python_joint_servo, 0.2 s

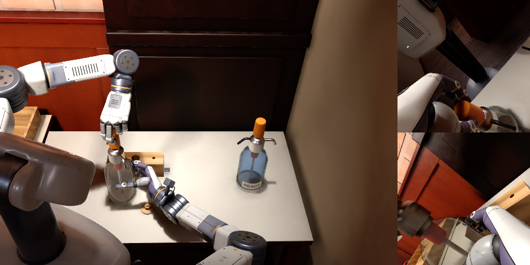R joints 57 14 -99 73 -132 -24 -77, 513 187 871, -34 94 0, 94 34 0, 89, tips 15 -8 124, 21 97 127, 4 95 126, -13 96 123, -28 104 102. L joints 105 34 -103 75 134 -110 -122, 508 199 1049, 0 0 -100, 98 22 0, 24, tips 20 -28 124, 24 -68 125, 5 -67 124, -10 -41 57, -21 -40 52. Torso joints 676. Base. Camera -170 -382 1884, 66 30 -69, 44 -90 4
right.servo_j([1.002, 0.252, -1.722, 1.274, -2.297, -0.423, -1.349])
right.gripper.move(0.089)
right.move_thumb(0.015, -0.008, 0.124)
right.move_index(0.021, 0.097, 0.127)
right.move_middle(0.004, 0.095, 0.126)
right.move_ring(-0.013, 0.096, 0.123)
right.move_little(-0.028, 0.104, 0.102)
left.servo_j([1.827, 0.588, -1.799, 1.309, 2.332, -1.927, -2.134])
left.gripper.move(0.024)
left.move_thumb(0.020, -0.028, 0.124)
left.move_index(0.024, -0.068, 0.125)
left.move_middle(0.005, -0.067, 0.124)
left.move_ring(-0.010, -0.041, 0.057)
left.move_little(-0.021, -0.040, 0.052)
torso.move(0.676)
base.move(0.000, 0.000, 0.000)

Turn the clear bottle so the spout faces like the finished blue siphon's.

right.servo_j([1.007, 0.250, -1.729, 1.270, -2.298, -0.427, -1.339])
right.gripper.move(0.074)
right.move_thumb(0.015, 0.019, 0.127)
right.move_index(0.020, 0.092, 0.128)
right.move_middle(0.004, 0.080, 0.125)
right.move_ring(-0.012, 0.091, 0.123)
right.move_little(-0.029, 0.105, 0.102)
left.servo_j([1.823, 0.577, -1.791, 1.307, 2.310, -1.956, -2.188])
left.gripper.move(0.010)
left.move_thumb(0.016, -0.057, 0.113)
left.move_index(0.022, -0.050, 0.120)
left.move_middle(0.005, -0.056, 0.120)
left.move_ring(-0.010, -0.042, 0.057)
left.move_little(-0.021, -0.041, 0.051)
